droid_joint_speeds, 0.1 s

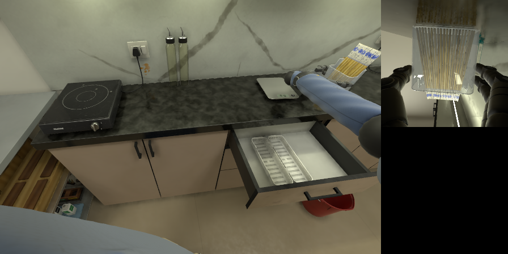R joints 80 3 -96 38 -9 -82 20, 1242 -152 910, 68 -73 -7, 73 68 0, 131, tips 0 -80 178, 15 73 178, -15 75 179. Torso joints 545. Base. Camera 126 43 1362, 58 39 -71, 55 -83 0

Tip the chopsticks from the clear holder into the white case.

[0.00, 0.00, 0.00, 0.00, 0.00, 0.00, 0.00, 0.25, 0.000, 0.000, 0.000, 0.000, 0.000, 0.000, 0.000, 0.000, 0.000, 0.000, 0.000, 0.000, 0.00]
